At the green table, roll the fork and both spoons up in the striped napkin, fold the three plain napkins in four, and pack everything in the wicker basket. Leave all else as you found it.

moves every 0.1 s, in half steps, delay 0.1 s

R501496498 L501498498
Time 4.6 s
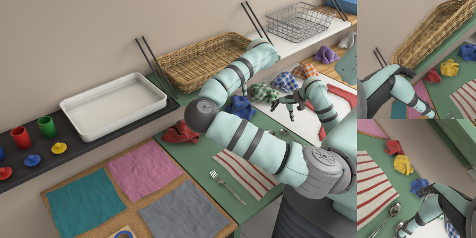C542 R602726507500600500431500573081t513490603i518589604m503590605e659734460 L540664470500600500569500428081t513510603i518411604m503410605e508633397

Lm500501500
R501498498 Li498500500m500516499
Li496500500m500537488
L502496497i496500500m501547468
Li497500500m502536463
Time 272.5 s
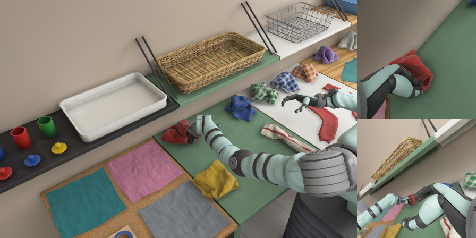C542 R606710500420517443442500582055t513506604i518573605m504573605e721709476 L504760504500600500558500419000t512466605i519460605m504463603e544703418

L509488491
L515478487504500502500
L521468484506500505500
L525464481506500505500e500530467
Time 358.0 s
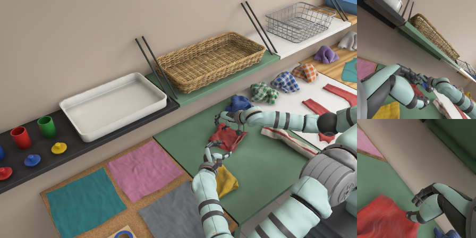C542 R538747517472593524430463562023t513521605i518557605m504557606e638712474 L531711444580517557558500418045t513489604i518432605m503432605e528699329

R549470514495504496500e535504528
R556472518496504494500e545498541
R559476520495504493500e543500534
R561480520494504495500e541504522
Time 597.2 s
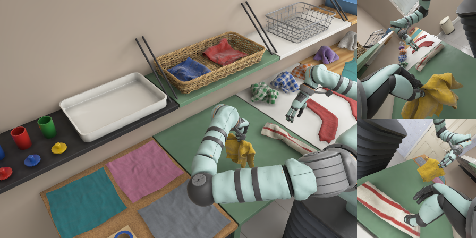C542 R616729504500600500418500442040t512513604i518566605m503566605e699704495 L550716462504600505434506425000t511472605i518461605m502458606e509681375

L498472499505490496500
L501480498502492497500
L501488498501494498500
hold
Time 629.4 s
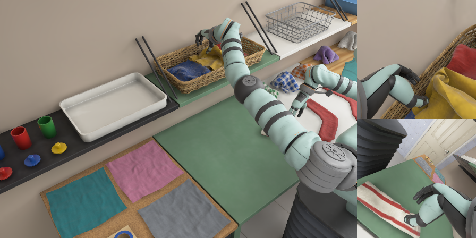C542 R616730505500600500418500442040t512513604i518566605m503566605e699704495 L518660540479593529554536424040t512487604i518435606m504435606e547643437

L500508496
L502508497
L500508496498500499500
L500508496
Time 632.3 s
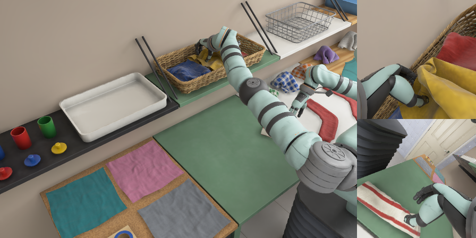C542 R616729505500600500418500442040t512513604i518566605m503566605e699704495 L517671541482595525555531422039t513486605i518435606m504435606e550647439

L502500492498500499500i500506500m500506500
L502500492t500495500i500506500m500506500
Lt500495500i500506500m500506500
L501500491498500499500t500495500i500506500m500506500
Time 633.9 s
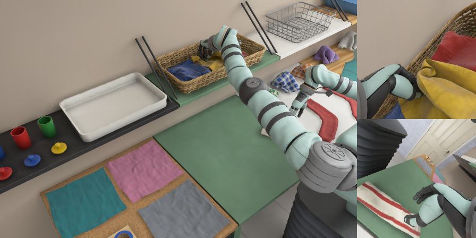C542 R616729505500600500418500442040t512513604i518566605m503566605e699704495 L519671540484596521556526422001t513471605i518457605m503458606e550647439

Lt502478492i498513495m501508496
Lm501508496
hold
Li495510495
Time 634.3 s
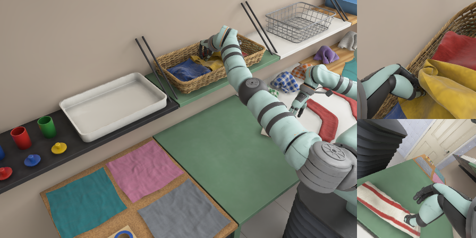C542 R616729505500600500418500442040t512513604i518566605m503566605e699704495 L519671540484596521556526422000t513471605i521460605m504458606e550647439

hold
Li496511495
hold
L500498493
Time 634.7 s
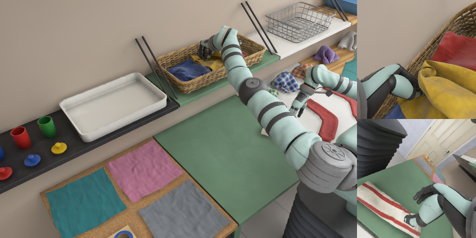C542 R616730505500600500418500442040t512513604i518566605m503566605e699704495 L519671540484596521556526422000t512470605i518458605m504458606e550647439

L500494493m500508496
L501490494
L501484494t502479492
L501478494
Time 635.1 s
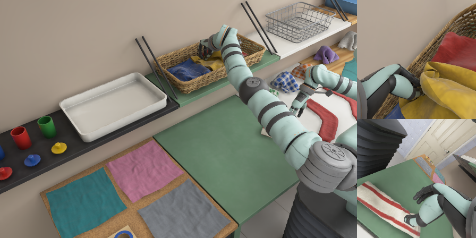C542 R616730505500600500418500442040t512513604i518566605m503566605e699704495 L518670540485597521556526422000t512469605i520460605m502460605e551646439

L502476492502500501500t503479492
L502474492
L501476491
L502480492502500501500
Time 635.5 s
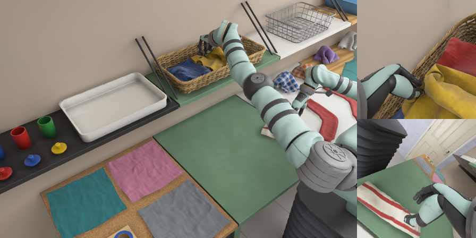C542 R616729505500600500418500442040t512513604i518566605m503566605e699704495 L519665540484596522556527422000t512469605i520460605m502460605e554642440

L502484492
L501488491
hold
hold
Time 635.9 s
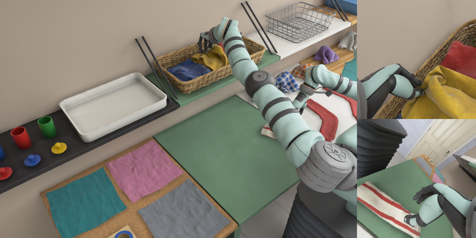C542 R616729505500600500418500442040t512513604i518566605m503566605e699704495 L519663540484596522556528422000t512469605i520460605m502460605e555641440

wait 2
L502496492
L502492492
L502486492502500501500
L501480491503500502500
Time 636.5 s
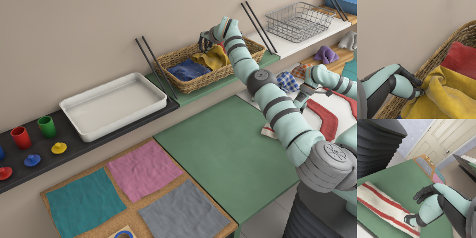C542 R616729505500600500418500442040t512513604i518566605m503566605e699704495 L519662540484596522556528422000t512469605i520460605m502460605e556641440

L501478491
L501478491503500502500
L502476492
L502478492502500501500
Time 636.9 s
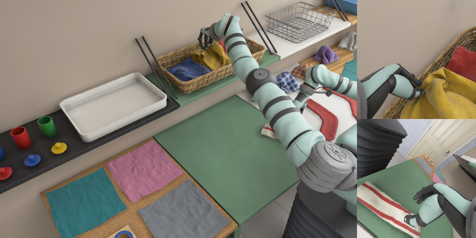C542 R616730505500600500418500442040t512513604i518566605m503566605e699704495 L519657540482595525556530423000t512469605i520460605m502460605e556639440

L504480493503500502500
L502480492
L499484490502500501500
L501490491
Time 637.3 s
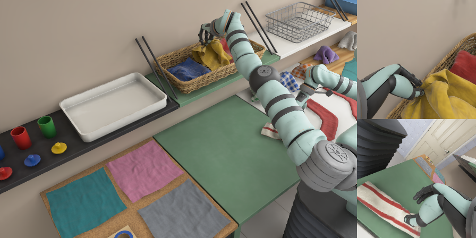C542 R616730505500600500418500442040t512513604i518566605m503566605e699704495 L519653540481595526555532423000t512469605i520460605m502460605e558637440

hold
L502496492
hold
hold
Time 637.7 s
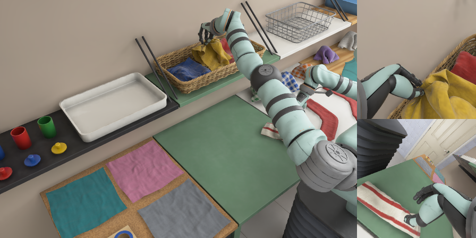C542 R616730505500600500418500442040t512513604i518566605m503566605e699704495 L519653540481595526555532423000t512469605i520460605m502460605e558636440

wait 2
L501494491e488502497
L501490491502500501500e484504495
L502486489
L503482490502500501500
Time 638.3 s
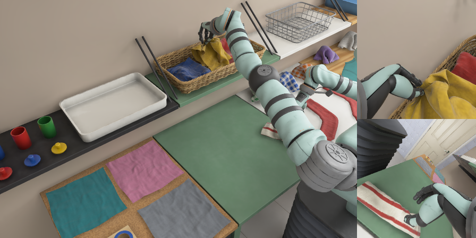C542 R616730505500600500418500442040t512513604i518566605m503566605e699705495 L519652540481594527555533423000t512469605i520460605m502460605e557636440

L503478490
L504478489503500502500
L504480489
L500482488502500501500
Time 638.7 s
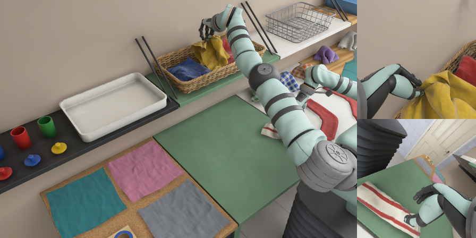C542 R616729505500600500418500442040t512513604i518566605m503566605e699705495 L520647539479594528555535424000t512469605i520460605m502460605e554635438

L502484489
L502488492
L502492492
hold
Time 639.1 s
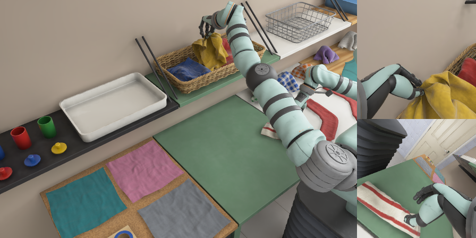C542 R616729505500600500418500442040t512513604i518566605m503566605e699705495 L520645539479594529555535424000t512469605i520460605m502460605e556633438

hold
hold
hold
L502492492502500501500
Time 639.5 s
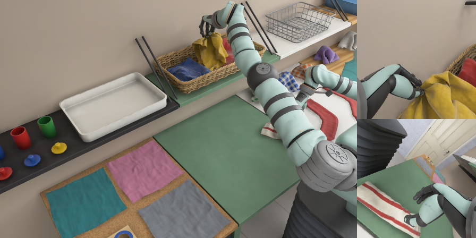C542 R616730505500600500418500442040t512513604i518566605m503566605e699705495 L520645539479594529555535424000t512469605i520460605m502460605e555634438

L503484490
L504470486503500502500
L506458485505500503500
L508450479505500503500
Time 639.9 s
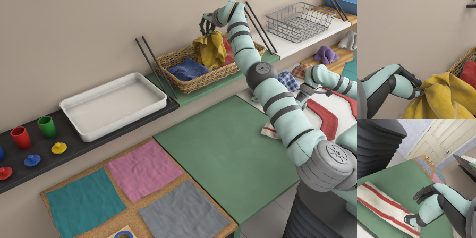C542 R616730505500600500418500442040t512513604i518566605m503566605e699705495 L520640538478593530554538425000t512469605i520460605m502460605e553632437

L511446474505500503500
L513444470
L513444466
L517448459
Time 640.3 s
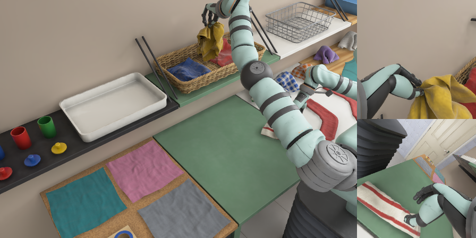C542 R616730505500600500418500442040t512513604i518566605m503566605e699705495 L522630535476591533553541426000t512469605i520460605m502460605e549629434

L519454455
L520468454
L521482452
L523490449
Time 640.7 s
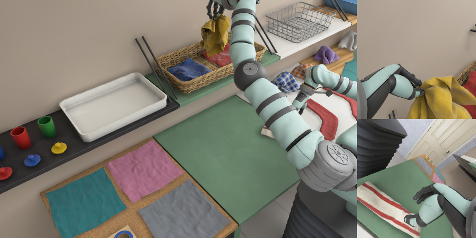C542 R616729505500600500418500442040t512513604i518566605m503566605e699705495 L527620525476591533553541426000t512469605i520460605m502460605e540627428

L527494446498502499500
L528496444497502498500
L529496443
L531496442497500498500
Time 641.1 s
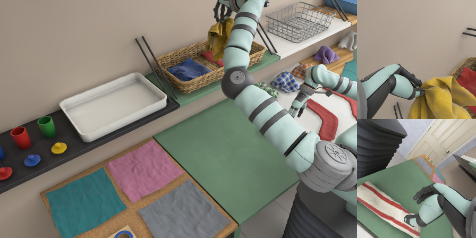C542 R616729505500600500418500442040t512513604i518566605m503566605e699705495 L533619514477592533553540425000t512469605i520460605m502460605e532629422

L531496442
L530496444498500496500
L527498446496500495500
L526502448495500497500
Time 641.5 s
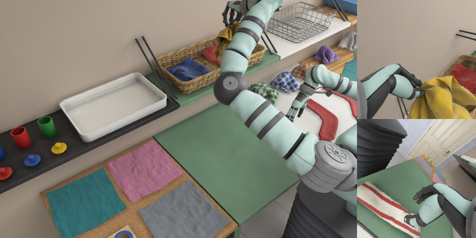C542 R616729505500600500418500442040t512513604i518566605m503566605e699705495 L538619503477592532553539425000t512469605i520460605m502460605e528628417

L526506448495502497500
L526514448493504496500
L525522450493504496500
L522528450494504494500
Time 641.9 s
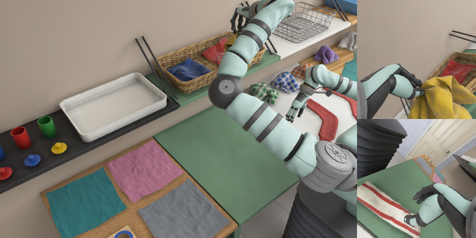C542 R616729505500600500418500442040t512513604i518566605m503566605e699705495 L544621492479593529553536423000t512469605i520460605m502460605e524626411

L522534450494504494500
L522538455493504496500e481514480
L521540456493504496500e483514481
L520538461493504496500
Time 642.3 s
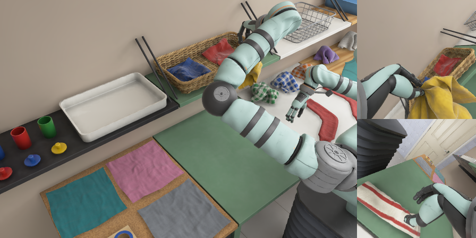C542 R616729505500600500418500442040t512513604i518566605m503566605e699705495 L549629482483595527551532420000t512469605i520460605m502460605e520627405

L518536469493504496500
L511520481
hold
hold
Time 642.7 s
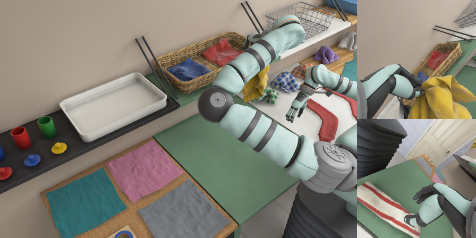C542 R616729505500600500418500442040t512513604i518566605m503566605e699705495 L553637475485596523550528418000t512469605i520460605m502460605e517628401

hold
hold
hold
hold
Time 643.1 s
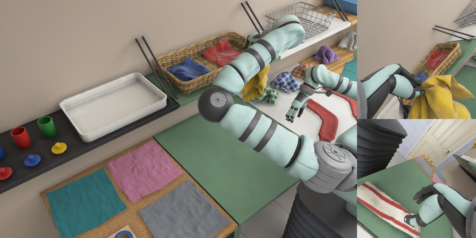C542 R616729505500600500418500442040t512513604i518566605m503566605e699705495 L553637475485596523550527418000t512469605i520460605m502460605e517628401

L501496498
hold
hold
hold
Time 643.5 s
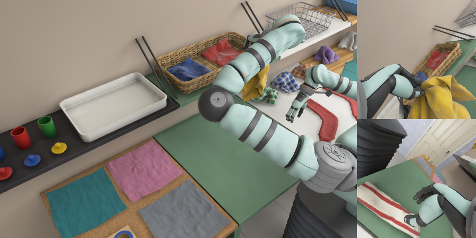C542 R616729505500600500418500442040t512513604i518566605m503566605e699705495 L553637475485596523550527418000t512469605i520460605m502460605e517628401

L508516486498500499500
L515536474495502497500
L516544472495502497500
L515544474496502495500
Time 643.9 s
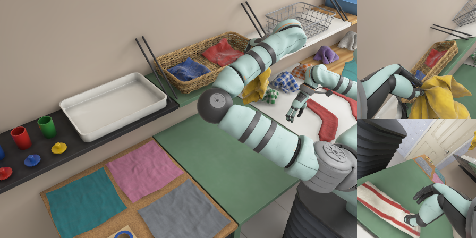C542 R616729505500600500418500442040t512513604i518566605m503566605e699705495 L555642472487597521549525417000t512469605i520460605m502460605e516629399

L515546474495502497500e487524495
L514550476495502497500
L515552478495502497500
L515552478493502496500
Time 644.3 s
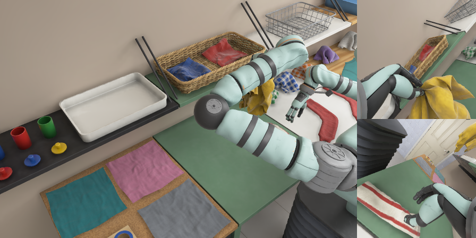C542 R616729505500600500418500442040t512513604i518566605m503566605e699704495 L558654467489598518549521415000t512469605i520460605m502460605e514634398

L515552478495502497500
L513554477495504497500
L512554479495504497500e490538501
L514554480495502497500
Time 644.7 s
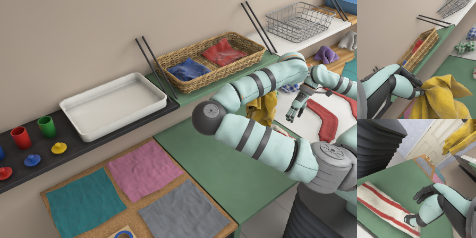C542 R616729505500600500418500442040t512513604i518566605m503566605e699704495 L561666463492599514547517413000t512469605i520460605m502460605e512639398

L514554483495502497500
L514554483495502497500
L515552481495502497500
L515552481495502497500
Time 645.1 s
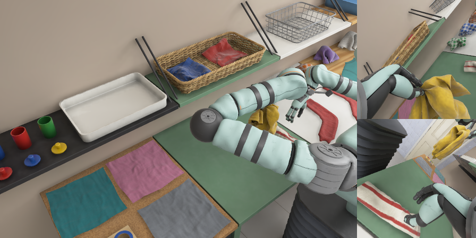C542 R616729505500600500418500442040t512513604i518566605m503566605e699704495 L564679459494599511546512412000t512469605i520460605m502460605e512645399

L514550483495500497500e498542511
L514550483495500497500e501540510
L514552483495500497500e502544508
L516552484495500497500e512624516
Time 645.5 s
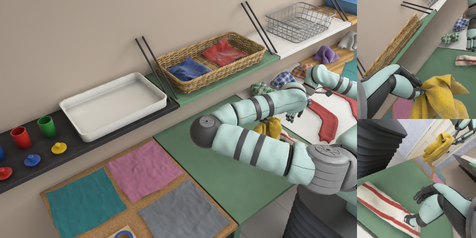C542 R616729505500600500418500442040t512513604i518566605m503566605e699704495 L567691456496600507546508412000t512469605i520460605m502460605e512654401

L516554484495500497500e539714513
L512552486497500498500e565720496
L511550488498500499500e562658480
L515552486497500498500
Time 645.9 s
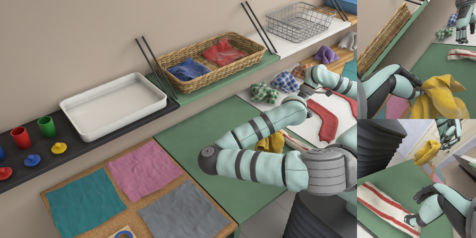C542 R616729505500600500418500442040t512513604i518566605m503566605e699704495 L570702453499600503546503411000t512468605i520460605m502460605e519687403

L515548486e526556476
L511538488497500501500e516534479
L507526492e511522485
L505516496498500499500e505512491
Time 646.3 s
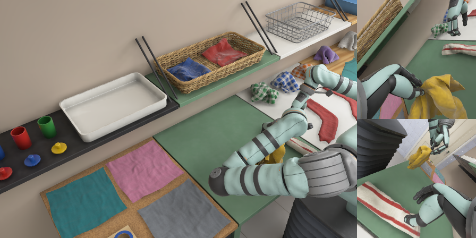C542 R616729505500600500418500442040t512513604i518566605m503566605e699704495 L573714451499600501546501411000t512468605i520460605m502460605e526703397

hold
hold
hold
hold
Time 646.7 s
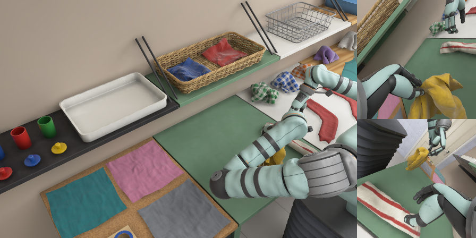C542 R616729505500600500418500442040t512513604i518566605m503566605e699705495 L574715451500600500546500411000t512468605i520460605m502460605e526703396

hold
hold
hold
hold
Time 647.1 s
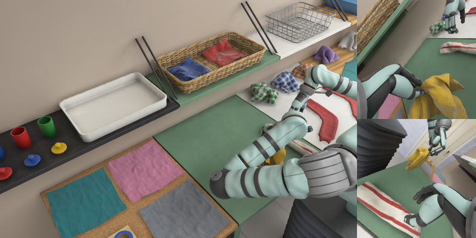C542 R616729505500600500418500442040t512513604i518566605m503566605e699705495 L574715451500600500546500411000t512468605i520460605m502460605e526703396

L502498497
hold
hold
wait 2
L499500497
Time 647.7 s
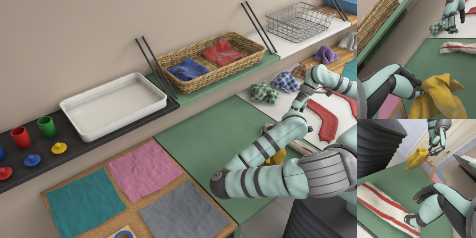C542 R616729505500600500418500442040t512513604i518566605m503566605e699705495 L574715451500600500546500411000t512468605i520460605m502460605e526703396

L501506498e500504493
L500512500502498501500e502506489
L499518502503498502500e507518483
L499524502503498502500e512528479
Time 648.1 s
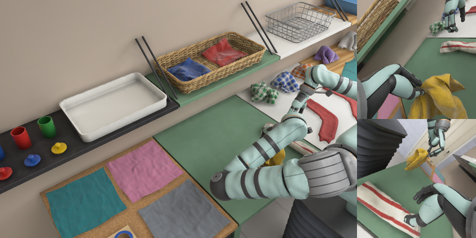C542 R616729505500600500418500442040t512513604i518566605m503566605e699704495 L573717451499600500547500412000t512468605i520460605m502460605e526704395

L498528503505498503500e511526476
L496530507505498503500
L496528507504498500500
L495526509504498500500e506514482
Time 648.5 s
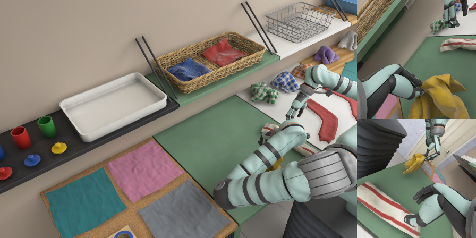C542 R616729505500600500418500442040t512513604i518566605m503566605e699704495 L573725453498600504548504412000t512468605i520460605m502460605e528710389

L495524509505498503500e506512485
L494522510507498504500
L493522512507496504500
L492520514507496504500
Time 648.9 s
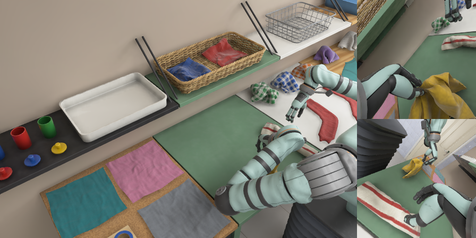C542 R616729505500600500418500442040t512513604i518566605m503566605e699704495 L571731456495600508549509414000t512468605i520460605m502460605e529711387

L488520516507498504500
L487518518507498504500
L487518518507498504500
L486518520507498504500
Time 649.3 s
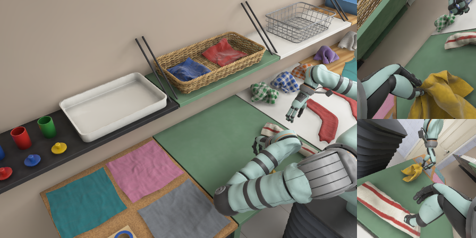C542 R616729505500600500418500442040t512513604i518566605m503566605e699704495 L569735459492599512551514415000t512468605i520460605m502460605e528710387

L485516522508496502500
L485516522508496502500
L486516520507498504500e493490508
L486516520505498503500e494490510
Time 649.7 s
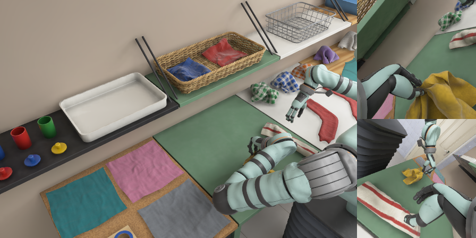C542 R616729505500600500418500442040t512513604i518566605m503566605e699704495 L565740465490598517553520417000t512468605i520460605m502460605e527710387

L486516520505498503500e497494510
L486514520505498503500e499496509
L486514520505496503500e501496510
L486514520505496503500
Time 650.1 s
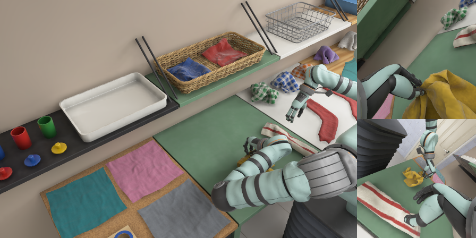C542 R616729505500600500418500442040t512513604i518566605m503566605e699704495 L562745470486597520554525419000t512468605i520460605m502460605e527708390

L486514520505498503500
L484512521505498503500
L484512521505498503500
L485512522505498503500
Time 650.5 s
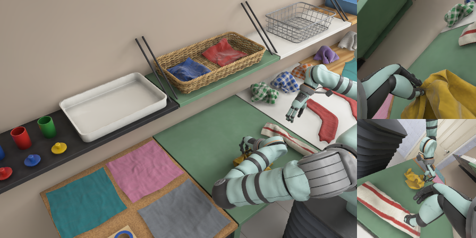C542 R616729505500600500418500442040t512513604i518566605m503566605e699704495 L559748475484596523555528421000t512468605i520460605m502460605e527708391

L485512522505498503500
L485510522
L484508523503500502500e499488518
L483508522503500502500e499488518
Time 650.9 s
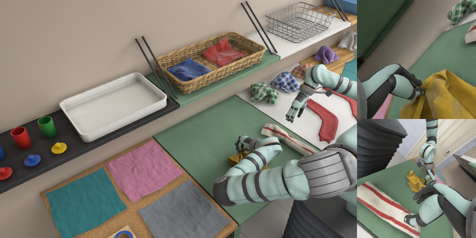C542 R616729505500600500418500442040t512513604i518566605m503566605e699704495 L555751480482595526555532423000t512468605i520460605m502460605e528707393

L483510522503500502500e500492516
L483510522503500502500
L484508523503500502500
L484506523503500502500
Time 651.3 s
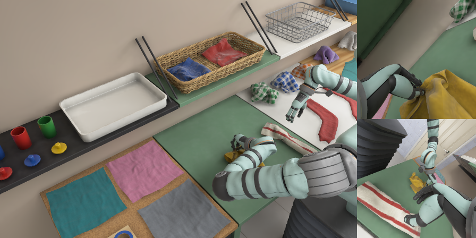C542 R616730505500600500418500442040t512513604i518566605m503566605e699705495 L551754487480594528554535424000t512468605i520460605m502460605e528705398

L484506523
L485506519503500502500
L487504515
L491502511
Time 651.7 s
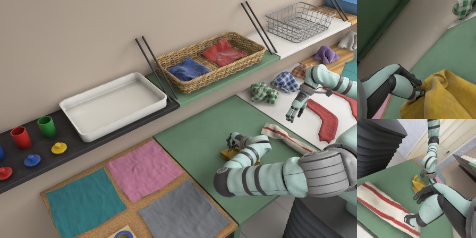C542 R616729505500600500418500442040t512513604i518566605m503566605e699705495 L547756492478593530554537424000t512468605i520460605m502460605e529705400

L496500507
L498498503
hold
hold
